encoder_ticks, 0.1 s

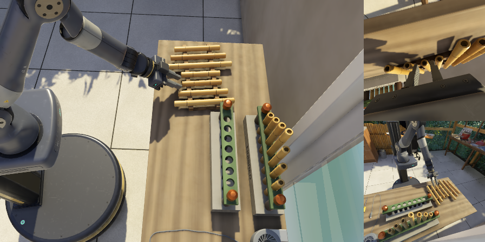R joints -24 51 99 55 -26 147, 604 153 39, 76 -5 -65, 7 100 0, 30. Torso joints 478. Base. Camera 508 -436 903, 9 44 -89, 99 -15 3
1779,2623,3172,2669,1757,3718,30,478,0,0,2048

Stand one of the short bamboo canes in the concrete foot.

1788,2654,3138,2657,1762,3721,30,479,0,0,2048
